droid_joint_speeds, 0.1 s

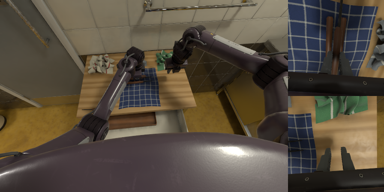R joints 69 43 -78 84 -72 -24 125, 579 -226 216, 26 0 -97, 0 -100 0, 22. L joints 30 -10 -27 69 -7 -90 125, 588 -16 185, 19 1 -98, 98 0 19, 14. Torso joints 770. Base. Camera 121 -9 787, 47 -5 -88, -11 -99 0

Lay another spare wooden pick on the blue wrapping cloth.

[0.01, 0.00, 0.00, 0.01, -0.02, 0.00, 0.01, 0.80, 0.13, -0.09, -0.11, -0.40, -0.13, 0.26, 0.26, 1.00, -0.006, 0.000, 0.000, 0.00]
